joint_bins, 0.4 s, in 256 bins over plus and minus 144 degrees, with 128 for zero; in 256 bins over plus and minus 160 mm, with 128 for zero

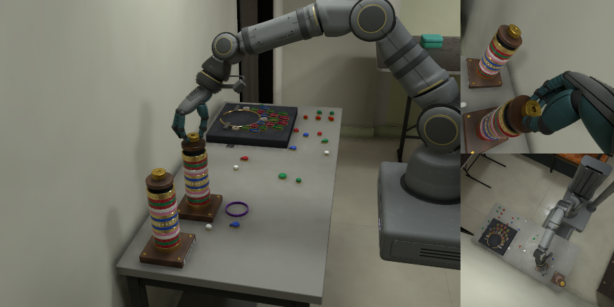R joints 23 36 25 76 14 44 -50, 610 27 214, -1 0 -100, 79 61 -1, 22, tips 11 22 104, 18 57 105, 3 57 105. Torso joints 537. Base. Camera 262 980 709, 23 -85 -48, -97 -24 -4

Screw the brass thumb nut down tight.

96 124 96 133 107 124 190 23 128 129 127 128 128 128 128 128 128 128 128 128 128
